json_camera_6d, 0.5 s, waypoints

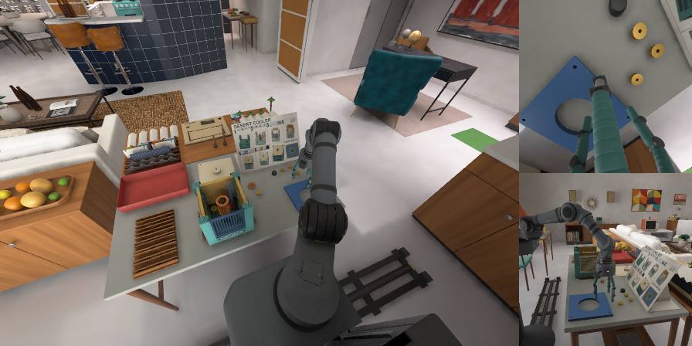R 250 33 1077, 0 67 74, -36 -69 63, 92. Base. Camera 874, 0 -67 -74
{"arm": {"position": [0.250, 0.033, 1.077], "rotation": [-0.933, 0.265, -0.243, -0.359, -0.692, 0.626], "gripper": 0.092}, "base": [0.000, 0.000, 0.000]}

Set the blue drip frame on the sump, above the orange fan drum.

{"arm": {"position": [0.249, 0.057, 1.107], "rotation": [-0.933, 0.264, -0.243, -0.359, -0.692, 0.626], "gripper": 0.092}, "base": [0.000, 0.000, 0.000]}
